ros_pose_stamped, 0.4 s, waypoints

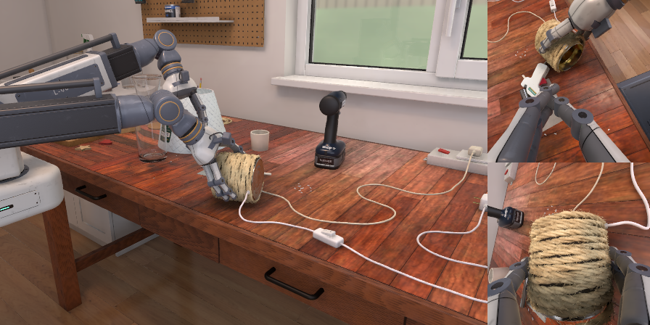R 419 575 71, 25 63 -74, 30 -78 -56, 110, tips 0 -63 146, 12 64 148, -12 65 148. L 251 606 157, 54 -10 -84, -39 -91 -15, 0, tips 0 -25 138, 12 -23 155, -12 -22 156. Camera 1012 -130 422, -59 74 -33, 78 62 0
right_pose: {position: {x: 0.4190, y: 0.5753, z: 0.0715}, orientation: {x: -0.927, y: -0.104, z: -0.170, w: 0.319}}
right_gripper: {position: 0.1098}
right_thumb: {thumb_x: 0.0000, thumb_y: -0.0626, thumb_z: 0.1465}
right_index: {index_x: 0.0115, index_y: 0.0636, index_z: 0.1476}
right_middle: {middle_x: -0.0115, middle_y: 0.0648, middle_z: 0.1479}
left_pose: {position: {x: 0.2515, y: 0.6055, z: 0.1572}, orientation: {x: -0.934, y: 0.216, z: -0.285, w: 0.015}}
left_gripper: {position: 0.0000}
left_thumb: {thumb_x: 0.0000, thumb_y: -0.0254, thumb_z: 0.1382}
left_index: {index_x: 0.0115, index_y: -0.0226, index_z: 0.1555}
left_middle: {middle_x: -0.0115, middle_y: -0.0223, middle_z: 0.1556}

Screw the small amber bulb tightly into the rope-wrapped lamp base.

right_pose: {position: {x: 0.4179, y: 0.5759, z: 0.0719}, orientation: {x: -0.927, y: -0.102, z: -0.167, w: 0.320}}
right_gripper: {position: 0.0972}
right_thumb: {thumb_x: 0.0000, thumb_y: -0.0637, thumb_z: 0.1464}
right_index: {index_x: 0.0115, index_y: 0.0647, index_z: 0.1476}
right_middle: {middle_x: -0.0115, middle_y: 0.0659, middle_z: 0.1479}
left_pose: {position: {x: 0.2513, y: 0.6057, z: 0.1569}, orientation: {x: -0.934, y: 0.216, z: -0.285, w: 0.015}}
left_thumb: {thumb_x: 0.0000, thumb_y: -0.0334, thumb_z: 0.1332}
left_index: {index_x: 0.0115, index_y: -0.0186, index_z: 0.1544}
left_middle: {middle_x: -0.0115, middle_y: -0.0153, middle_z: 0.1536}
